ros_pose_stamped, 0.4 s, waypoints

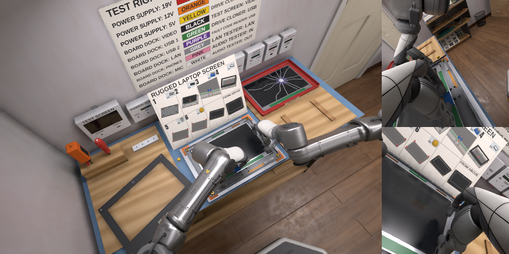R 646 -104 855, 3 0 -100, 100 -3 3, 27, tips 15 21 122, 17 81 124, 6 47 80, -11 43 72. L 580 58 864, -9 -3 -99, 1 100 -3, 12, tips 16 -30 122, 18 -69 124, 7 -48 68, -11 -46 61. Base. Camera 339 297 1726, 51 -17 -85, -46 -88 -10
right_pose: {position: {x: 0.6464, y: -0.1038, z: 0.8547}, orientation: {x: 0.719, y: 0.695, z: 0.008, w: 0.010}}
right_gripper: {position: 0.0269}
right_thumb: {thumb_x: 0.0148, thumb_y: 0.0208, thumb_z: 0.1221}
right_index: {index_x: 0.0167, index_y: 0.0807, index_z: 0.1236}
right_middle: {middle_x: 0.0064, middle_y: 0.0471, middle_z: 0.0801}
right_ring: {ring_x: -0.0106, ring_y: 0.0434, ring_z: 0.0715}
left_pose: {position: {x: 0.5805, y: 0.0576, z: 0.8636}, orientation: {x: -0.004, y: -0.999, z: 0.017, w: 0.047}}
left_gripper: {position: 0.0123}
left_thumb: {thumb_x: 0.0163, thumb_y: -0.0301, thumb_z: 0.1221}
left_index: {index_x: 0.0179, index_y: -0.0691, index_z: 0.1238}
left_middle: {middle_x: 0.0070, middle_y: -0.0480, middle_z: 0.0681}
left_ring: {ring_x: -0.0107, ring_y: -0.0457, ring_z: 0.0608}
base: {forward: 0.0000, left: 0.0000, turn_left: 0.000}

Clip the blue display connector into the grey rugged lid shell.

right_pose: {position: {x: 0.6465, y: -0.1042, z: 0.8546}, orientation: {x: 0.719, y: 0.695, z: 0.008, w: 0.010}}
right_gripper: {position: 0.0265}
right_thumb: {thumb_x: 0.0150, thumb_y: 0.0208, thumb_z: 0.1222}
right_index: {index_x: 0.0168, index_y: 0.0808, index_z: 0.1236}
right_middle: {middle_x: 0.0065, middle_y: 0.0471, middle_z: 0.0802}
right_ring: {ring_x: -0.0106, ring_y: 0.0434, ring_z: 0.0716}
left_pose: {position: {x: 0.5679, y: 0.0231, z: 0.8401}, orientation: {x: -0.004, y: -0.998, z: 0.021, w: 0.051}}
left_gripper: {position: 0.0000}
left_thumb: {thumb_x: 0.0173, thumb_y: -0.0381, thumb_z: 0.1204}
left_index: {index_x: 0.0190, index_y: -0.0611, index_z: 0.1205}
left_middle: {middle_x: 0.0069, middle_y: -0.0481, middle_z: 0.0680}
left_ring: {ring_x: -0.0107, ring_y: -0.0454, ring_z: 0.0613}
base: {forward: -0.0001, left: 0.0001, turn_left: 0.000}
